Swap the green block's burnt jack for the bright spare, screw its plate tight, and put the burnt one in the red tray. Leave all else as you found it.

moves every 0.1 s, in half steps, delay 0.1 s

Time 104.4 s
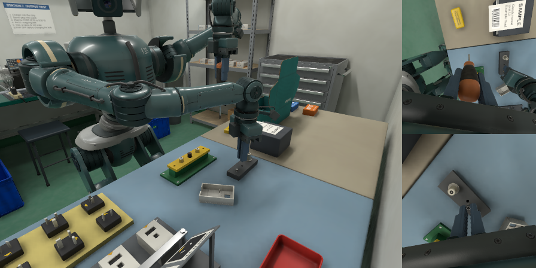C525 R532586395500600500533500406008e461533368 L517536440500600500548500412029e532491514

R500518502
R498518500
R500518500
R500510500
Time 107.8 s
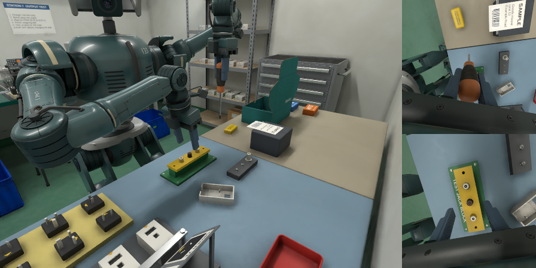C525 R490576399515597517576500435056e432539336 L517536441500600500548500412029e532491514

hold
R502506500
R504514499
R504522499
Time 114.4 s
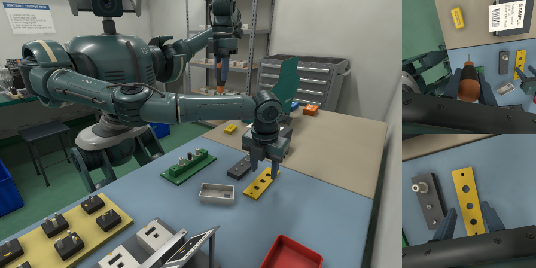C525 R545588379515597517576500435049e462533369 L517536441500600500548500412029e532491514

R473462509502508500500
R452478516501512498500
R436490524501516498500
R425498529503520497500e442532430
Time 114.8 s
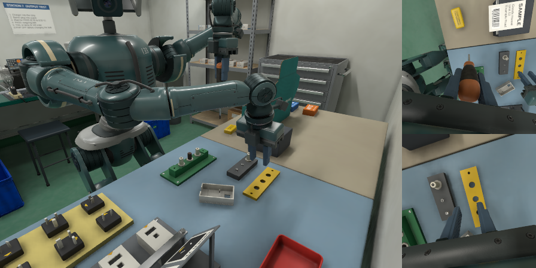C525 R540578381517597517572499431031e457532359 L517536440500600500548500412029e532491514

R415498533505522497500e441528436
R409500533503524497500e439526443
R407500533503526497500e443520452
R408502535505526497500
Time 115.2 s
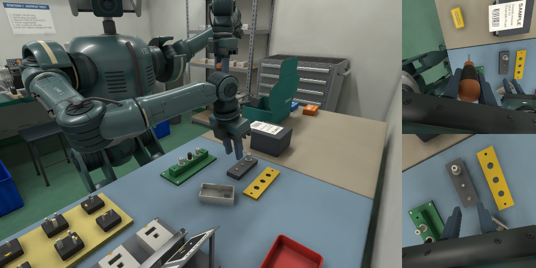C525 R522577387523596515560499420031e444537344 L517536440500600500548500412029e532491514

R408500535505524497500
R410500535503524497500
R411500532503524497500
R426502526503520497500
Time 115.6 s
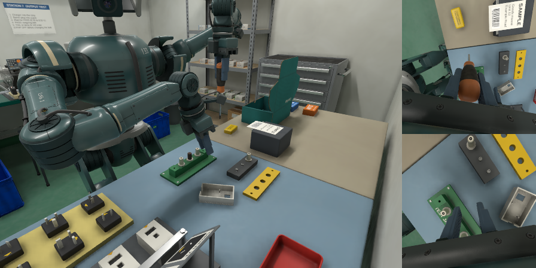C525 R504577394528595514546499411031e432541337 L517536440500600500548500412029e532491514

R451500518501514498500
R474500511
R489502505500502502500
hold
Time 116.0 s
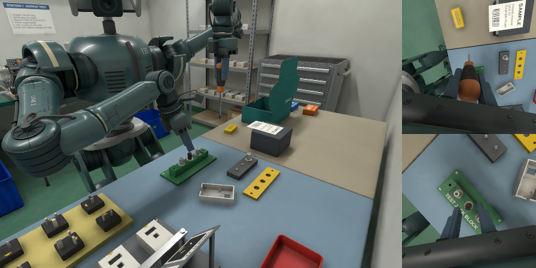C525 R491577399533594511534499406031e428542334 L517536440500600500548500412029e532491514

hold
hold
R502506501
R503514503
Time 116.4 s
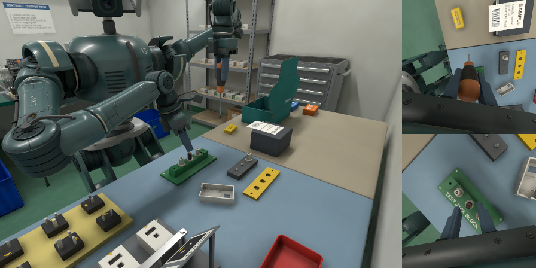C525 R490578399532594511533500406031e428543334 L517536440500600500548500412029e532491514

R505524503
R505528503
R505528503
R503526503
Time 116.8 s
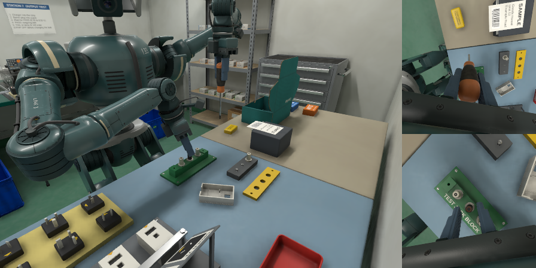C525 R491583400532594511533500406031e428545335 L517536440500600500548500412029e532491514

R502520501
R502512501
hold
hold
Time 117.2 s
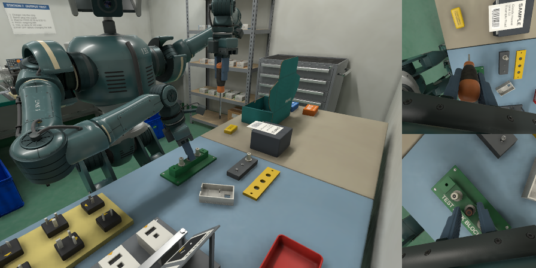C525 R492587400532594511533500406031e427547336 L517536440500600500548500412029e532491514

R500500498500500500470
hold
R500502500
hold
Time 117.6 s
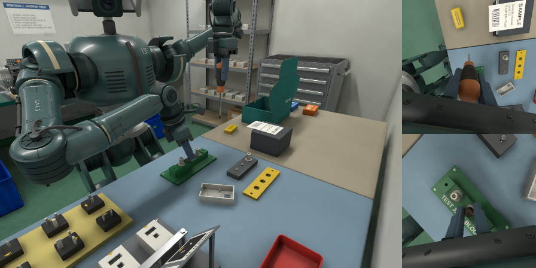C525 R492587400532594511533500406015e427547336 L517536440500600500548500412029e532491514

hold
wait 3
R500494500
R500484500
R502470500
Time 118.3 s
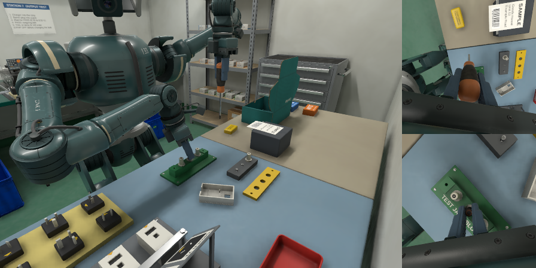C525 R492586400532594511533500406013e427547336 L517536440500600500548500412029e532491514

R504460501
R515456501
R528464503
R555478507
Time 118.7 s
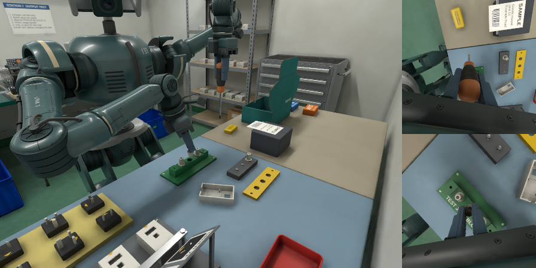C525 R493579400532594511533500406013e430543336 L517536440500600500548500412029e532491514

R582494509
R597502509500500498500
R595510510
R576524508
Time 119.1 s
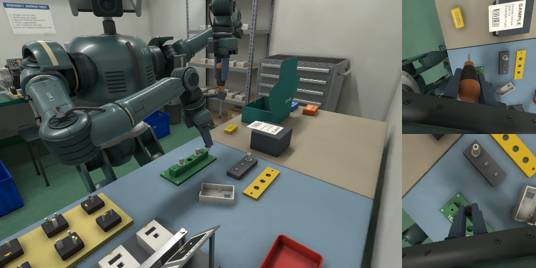C525 R509576402531594511534500406013e440541343 L517536440500600500548500412029e532491514

R553540506
R527552502
R508556500
R500546500
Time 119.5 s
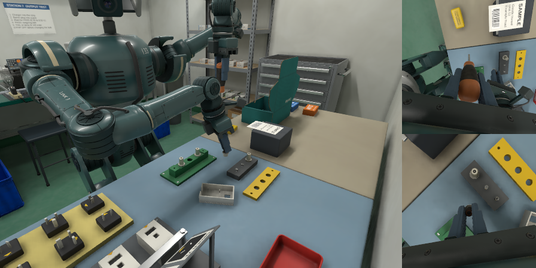C525 R521584403532594511534500406013e446543349 L517536440500600500548500412029e532491514

R498532500
R500518498
R500510498
hold
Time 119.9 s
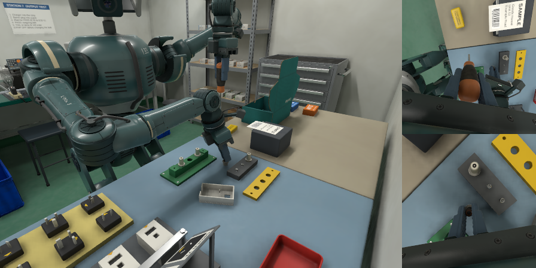C525 R521591403532594511533500406013e445547349 L517536440500600500548500412029e532491514

R500504500500500500518
hold
hold
hold
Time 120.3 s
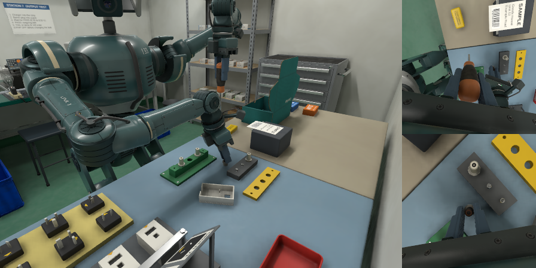C525 R521592403532594511533500406023e445547349 L517536440500600500548500412029e532491514

hold
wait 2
R500494500
R500484500
R500470500
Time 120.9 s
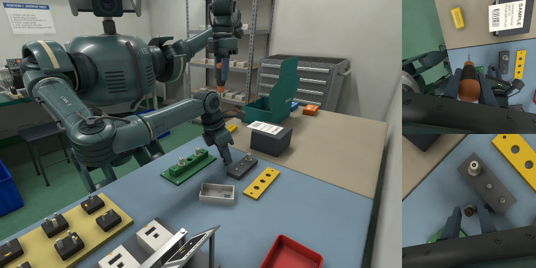C525 R521591403532594511533500406031e445547349 L517536440500600500548500412029e532491514

R506460501
R522460499
R541468498
R562478499
